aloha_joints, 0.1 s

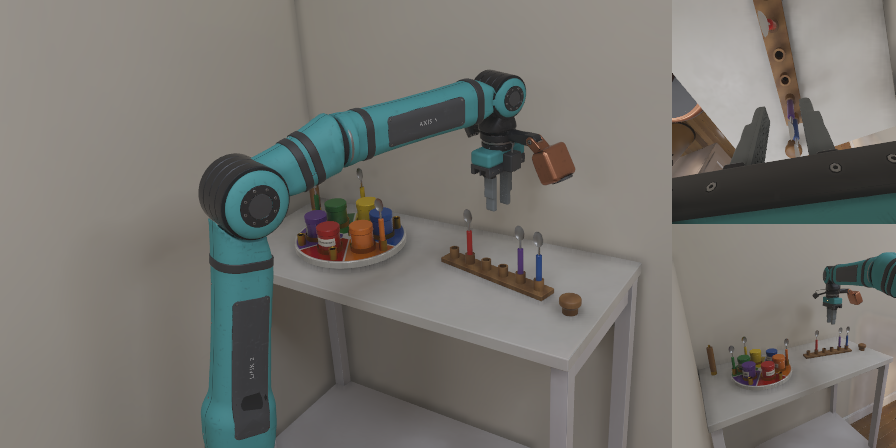R joints 62 5 86 1 89 82, 370 -565 1040, 1 1 -100, 59 -81 0, 32. Base. Camera -1040 -204 1690, 91 -2 -42, -7 -99 -11
[1.075, 0.082, 1.503, 0.012, 1.559, 1.432, 0.29, 0.000, 0.000, 0.000]

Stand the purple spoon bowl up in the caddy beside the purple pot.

[1.142, 0.094, 1.500, 0.004, 1.551, 1.365, 0.29, 0.000, 0.000, 0.000]
